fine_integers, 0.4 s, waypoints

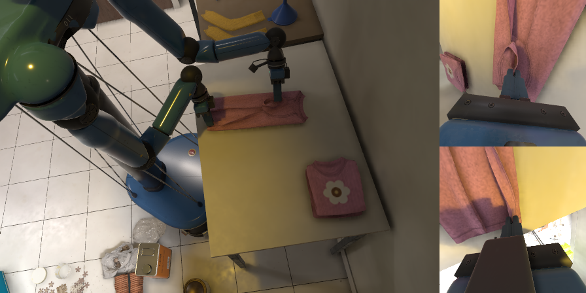R 291 23 30, 13 -27 -95, 5 -96 28, 3. L 558 104 55, 3 -54 -84, -4 84 -54, 3. Base. Camera 511 -594 1108, -15 42 -89, 99 4 -14
29107,2319,3007,28528,953,1807,336,55768,10406,5525,-710,29978,-8799,308,0,0,0

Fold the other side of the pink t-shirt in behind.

29044,2479,2382,28202,963,1844,0,55829,10878,3417,-688,29701,-9658,21,-2,-2,-1
